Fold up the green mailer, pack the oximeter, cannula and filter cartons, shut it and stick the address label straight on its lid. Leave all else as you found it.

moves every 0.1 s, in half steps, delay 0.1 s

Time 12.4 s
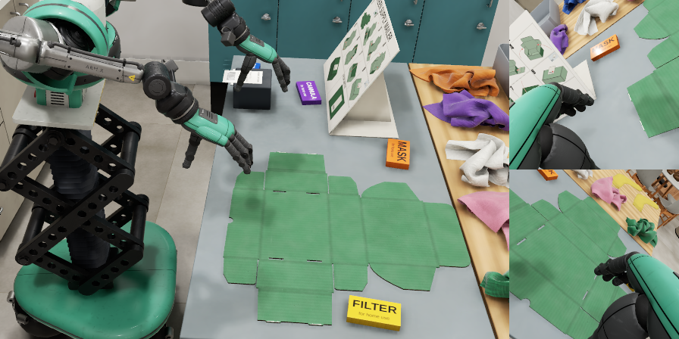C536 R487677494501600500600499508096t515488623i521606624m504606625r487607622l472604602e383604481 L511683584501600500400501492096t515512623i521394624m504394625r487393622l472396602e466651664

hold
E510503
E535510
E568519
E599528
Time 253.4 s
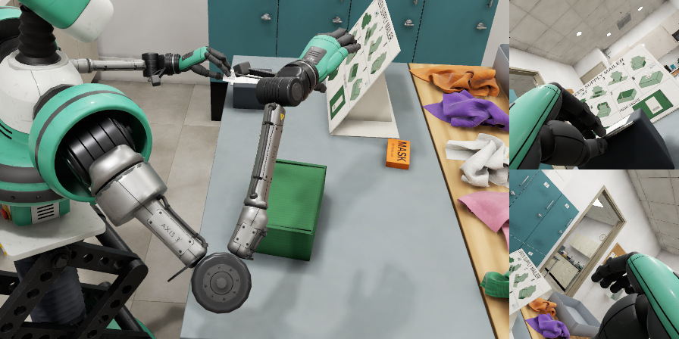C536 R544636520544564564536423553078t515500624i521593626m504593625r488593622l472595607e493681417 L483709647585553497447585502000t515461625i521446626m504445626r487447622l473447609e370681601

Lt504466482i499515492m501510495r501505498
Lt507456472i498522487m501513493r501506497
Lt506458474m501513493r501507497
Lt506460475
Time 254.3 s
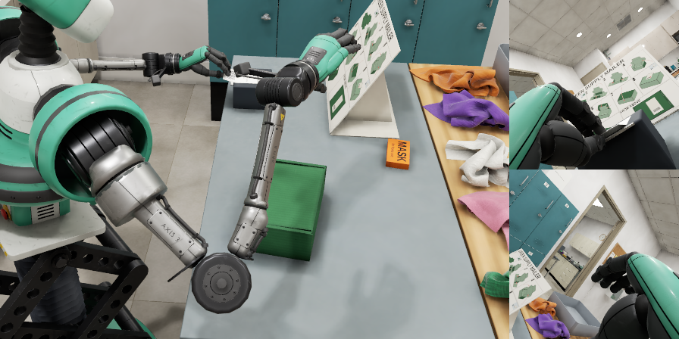C536 R544636520544564564536423553078t515500624i521593626m504593625r488593622l472595607e493681417 L484708647585552497448585503000t515456624i521447625m505446625r487448622l473449609e370681601

R493522482492496504500 L506486499
R494528478489496504500 L510478500
R493528477488496506500 L513474500
R493526477488494506500 L516472499
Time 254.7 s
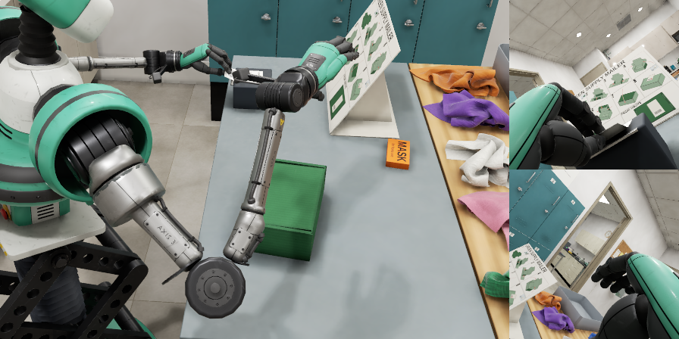C536 R542640517541568561536426557078t515500624i521593626m504593625r488593622l472595607e491681414 L485705647585553497447585503000t515456624i521447625m505447625r487449621l473449609e370680602

R491526478489494504500 L518470499r501503499
R494526478489496504500 L520466500
R493526477489496504500 L518464499
R493528477488496506500 L517460501
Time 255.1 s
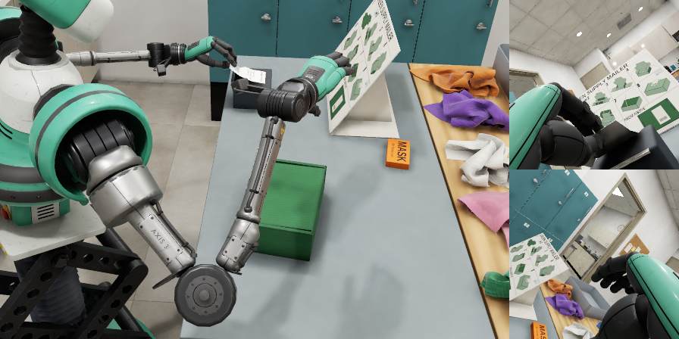C536 R541646512536574557537432564078t515500624i521593626m504593625r488593622l472595607e487681410 L489700647585553497447585502000t516455623i521446625m505446626r488454619l473449609e371678603

R491528478488494506500 L517460498
R493528480488494506500 L516454499t506463476m500514492
R494528478489496504500 L511450498
R493526477489496504500 L503446500
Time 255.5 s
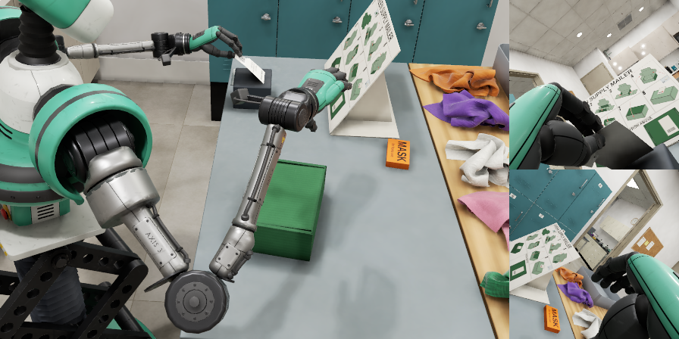C536 R539652507531580552537440571078t515500624i521593626m504593625r488593622l472595607e484681407 L492691647585553497447585502000t516455623i521446625m504446626r488454619l473449609e372674605

R491526478489496504500 L494444498
R493528477488496506500 L491444488500502500500t506464477i498524487
R493528477488496506500 L495446471
R493528477488494506500 L504462442500502500500
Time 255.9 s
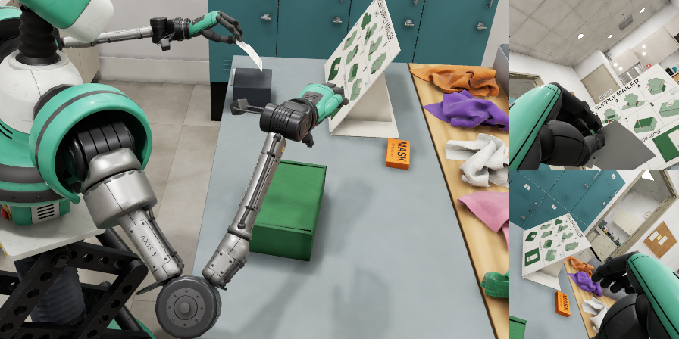C536 R537659502527584546536446576078t515500624i521593626m504593625r488593622l472595607e481683406 L492679646585553496447585502000t515455623i521446625m502447625r488454619l473449609e369669607

R494526478489494504500 L513478417500502500500
R494528478489496504500 L521488400500504500500
R493528477489496504500 L524488393
R491528478488496506500 L525490391500504500500
